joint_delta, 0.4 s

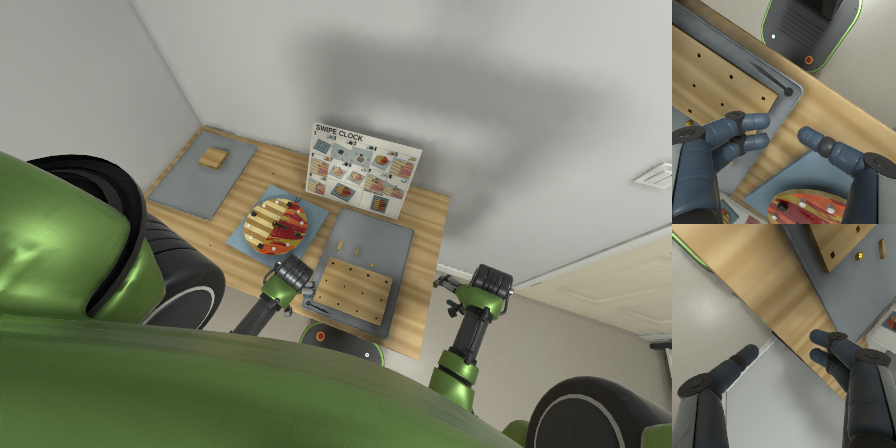R joints 11 -14 110 -14 -102 -69, 384 -253 953, 24 35 -91, 52 74 42, 56, tips 0 -37 145, 12 36 147, -12 36 147. L joints -15 -36 124 -20 -104 -52, 221 194 950, 11 -22 -97, -41 88 -25, 26, tips 0 22 129, 12 -22 130, -12 -21 130. Torso joints 817. Base. Camera 91 22 1803, 43 16 -89, 34 -94 0

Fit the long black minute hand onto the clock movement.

R500500500500500500501t500500500i500500500 L471489485454679147501t500501501i500499501m500499501 B500500500
